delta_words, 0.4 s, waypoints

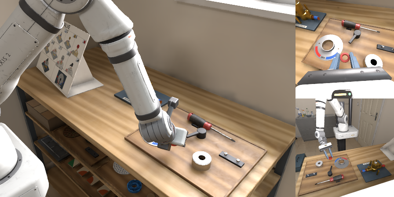R 80 571 684, 29 71 64, 92 -2 -39, 30. Base. Camera 639, 0 52 85, 100 1 0

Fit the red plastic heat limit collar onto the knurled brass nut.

R left 39 up 49 away 132 tipnear 1 ccw 8 tipleft 1 close 30 B500500500
